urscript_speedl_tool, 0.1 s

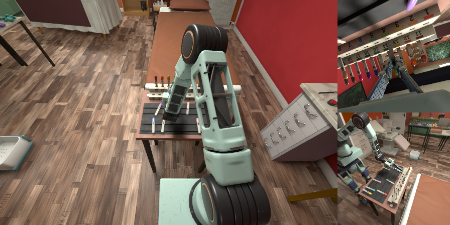R 23 602 652, 6 30 95, -99 -7 8, 13. Base. Camera 713, 0 80 61, 100 0 0

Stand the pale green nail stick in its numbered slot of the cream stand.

speedl(in_tool([0.027, 0.018, 0.028, -0.17, -0.02, -0.36]), a=5)
rq_move(240)
set_base([0.000, 0.000, 0.00])
